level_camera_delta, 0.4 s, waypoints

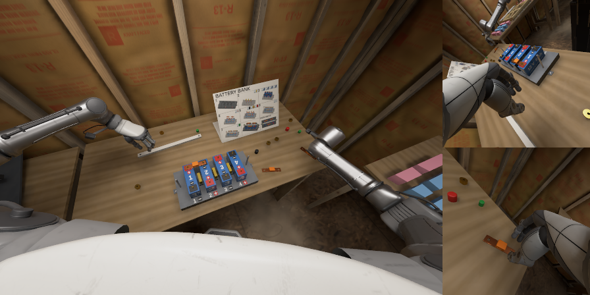R 534 688 465, 0 100 -1, 79 1 61, 34, tips 14 25 134, 26 75 135, 7 75 135, -11 43 71. L -359 568 393, 0 100 0, -100 0 6, 28, tips 15 -28 135, 26 -73 135, 6 -72 135, -11 -43 71. Base. Head 5 55. Camera 761, 0 82 57, 100 0 0

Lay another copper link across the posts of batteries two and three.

R496523522501494499501t500500500i500500500m500500500r501500500 L500500500500500500501t500500499m500500500r500500500 B500500500 E501500
